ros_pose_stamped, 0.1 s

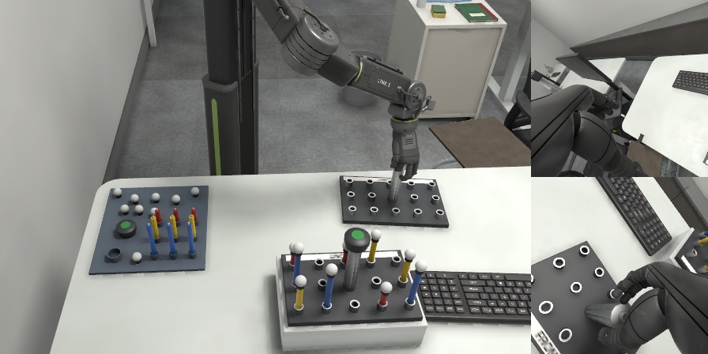R 517 -225 125, -22 26 -94, 60 -72 -34, 39, tips 13 13 104, 20 65 105, 5 66 106, -8 33 55, -18 33 49. L 565 -67 613, 0 0 -100, -100 0 0, 81, tips 13 10 103, 18 -89 104, 3 -90 105, -11 -90 102, -24 -88 86. Base. Camera 677 -1301 957, -35 68 -64, 89 46 1
right_pose: {position: {x: 0.5172, y: -0.2253, z: 0.1251}, orientation: {x: -0.925, y: -0.336, z: 0.061, w: 0.164}}
right_gripper: {position: 0.0393}
right_thumb: {thumb_x: 0.0126, thumb_y: 0.0132, thumb_z: 0.1044}
right_index: {index_x: 0.0200, index_y: 0.0646, index_z: 0.1052}
right_middle: {middle_x: 0.0049, middle_y: 0.0656, middle_z: 0.1056}
right_ring: {ring_x: -0.0080, ring_y: 0.0334, ring_z: 0.0547}
right_little: {little_x: -0.0178, little_y: 0.0332, little_z: 0.0492}
left_pose: {position: {x: 0.5649, y: -0.0674, z: 0.6129}, orientation: {x: 0.707, y: -0.707, z: -0.002, w: 0.000}}
left_gripper: {position: 0.0806}
left_thumb: {thumb_x: 0.0126, thumb_y: 0.0103, thumb_z: 0.1033}
left_index: {index_x: 0.0178, index_y: -0.0891, index_z: 0.1042}
left_middle: {middle_x: 0.0033, middle_y: -0.0895, middle_z: 0.1052}
left_ring: {ring_x: -0.0106, ring_y: -0.0901, ring_z: 0.1021}
left_little: {little_x: -0.0236, little_y: -0.0879, little_z: 0.0857}
base: {forward: 0.0000, left: 0.0000, turn_left: 0.000}

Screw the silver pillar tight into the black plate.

right_pose: {position: {x: 0.5179, y: -0.2245, z: 0.1260}, orientation: {x: -0.784, y: -0.595, z: 0.107, w: 0.139}}
right_gripper: {position: 0.0396}
right_index: {index_x: 0.0199, index_y: 0.0643, index_z: 0.1054}
right_middle: {middle_x: 0.0049, middle_y: 0.0656, middle_z: 0.1055}
right_ring: {ring_x: -0.0081, ring_y: 0.0330, ring_z: 0.0544}
right_little: {little_x: -0.0177, little_y: 0.0333, little_z: 0.0491}
left_pose: {position: {x: 0.5650, y: -0.0676, z: 0.6129}, orientation: {x: 0.707, y: -0.707, z: -0.002, w: 0.000}}
